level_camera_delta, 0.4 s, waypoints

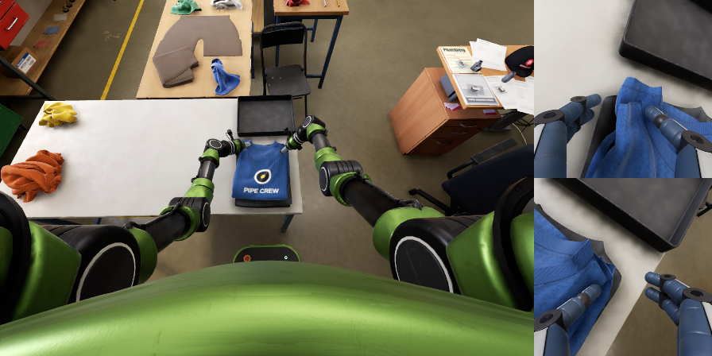R 116 908 582, -10 91 40, 76 -19 62, 60, tips 0 -39 144, 12 38 146, -12 37 146. L -137 915 572, 9 87 49, 95 -22 21, 65, tips 0 40 146, 12 -38 147, -12 -47 145. Base. Head -1 66. Camera 974, 0 92 40, 100 0 0

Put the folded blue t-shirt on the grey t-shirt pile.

R504503497499500499516t500484501i500501500m500501500 L494496500500500500495t500500500i500499500m500508501 B500500500
